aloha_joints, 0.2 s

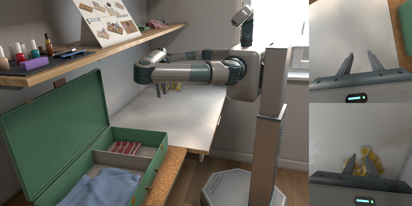R joints 81 31 -83 59 -107 87 -66, 788 -332 66, 8 -13 -99, 99 8 7, 36. L joints 99 47 -89 122 99 -93 75, 503 214 212, 0 0 -100, 0 100 0, 56. Torso joints 685. Base. Camera -290 1413 738, 54 -75 -38, -83 -56 -7
[1.723, 0.821, -1.546, 2.136, 1.723, -1.628, 1.317, 0.44, 1.413, 0.535, -1.453, 1.036, -1.861, 1.521, -1.145, 0.28, 0.685, 0.000, 0.000, 0.000]

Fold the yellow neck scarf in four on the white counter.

[1.722, 0.822, -1.546, 2.136, 1.723, -1.628, 1.316, 0.44, 1.408, 0.504, -1.428, 0.959, -1.832, 1.540, -1.004, 0.28, 0.685, 0.000, 0.000, 0.000]
